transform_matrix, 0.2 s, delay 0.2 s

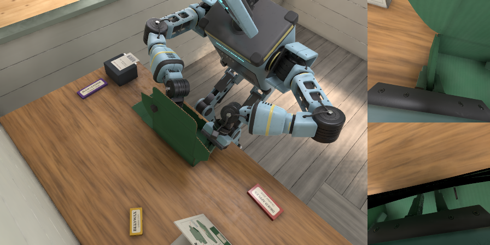R 611 74 35, 33 14 -93, 2 -99 -14, 26. L 563 243 27, 55 1 -84, 1 -100 0, 10. Base. Camera 1018 525 939, -44 -40 -81, -73 67 7
right matrix: 0.943 0.020 0.332 0.611 -0.028 -0.990 0.139 0.074 0.332 -0.140 -0.933 0.035; gripper: 0.026
left matrix: 0.837 0.013 0.547 0.563 0.010 -1.000 0.008 0.243 0.547 -0.001 -0.837 0.027; gripper: 0.010
base: 0.000 0.000 0.000

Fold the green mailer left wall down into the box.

right matrix: 0.966 0.017 0.257 0.583 -0.018 -0.991 0.136 0.045 0.257 -0.136 -0.957 0.099; gripper: 0.060
left matrix: 0.829 0.002 0.559 0.564 -0.002 -1.000 0.007 0.246 0.559 -0.007 -0.829 0.009; gripper: 0.008
